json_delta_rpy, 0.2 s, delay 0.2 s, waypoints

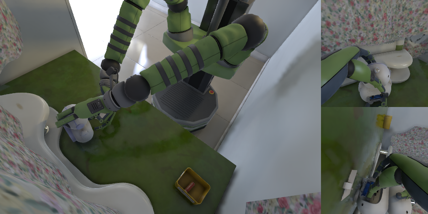R 858 -68 46, 91 -6 -41, 6 100 0, 28, tips 14 11 146, 15 73 143, 6 34 81. L 884 -73 137, 18 -57 -80, -95 10 -28, 74, tips 19 -7 148, 25 -93 143, 7 -98 143. Camera 975 293 644, -50 -28 -82, -61 78 11

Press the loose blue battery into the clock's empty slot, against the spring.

{"right": {"position": {"x": 8.2, "y": 4.0, "z": -1.7}, "rotation": {"roll": 0.0, "pitch": -0.3, "yaw": -0.8}, "grip": 0.22, "thumb": {"thumb_x": -1.9, "thumb_y": 0.7, "thumb_z": -0.1}, "index": {"index_x": 0.0, "index_y": 0.2, "index_z": 0.0}, "middle": {"middle_x": 0.1, "middle_y": -1.3, "middle_z": -0.2}}, "left": {"position": {"x": -6.2, "y": -2.8, "z": -24.4}, "rotation": {"roll": 1.0, "pitch": 2.5, "yaw": -0.8}, "grip": 0.50, "thumb": {"thumb_x": -1.5, "thumb_y": -38.4, "thumb_z": -0.4}, "index": {"index_x": -4.0, "index_y": 39.0, "index_z": -6.4}, "middle": {"middle_x": -0.9, "middle_y": 24.1, "middle_z": -2.6}}}
